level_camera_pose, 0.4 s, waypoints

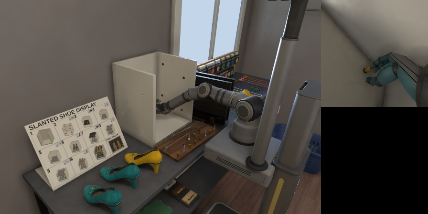R -164 652 1214, -68 3 -74, -74 0 68, 24, tips 12 22 105, 20 61 106, 5 57 105. Base. Camera 773, 1 45 89, 100 -2 0
R459663554432503426426500568024t500500500i500500500m500500500 B500500500

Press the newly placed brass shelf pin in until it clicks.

R462663556436506424424499564021t500501500i499494500 B500500501
